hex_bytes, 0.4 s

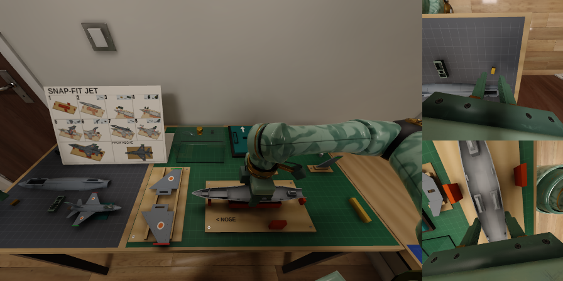R 118 416 217, -1 100 -1, 0 -1 -100, 51. L -642 423 214, 0 100 1, -97 0 23, 26. Base. Camera 1287, 0 68 73, 100 0 0

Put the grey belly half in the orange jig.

816808816800800800960800800800800800800C40800800800
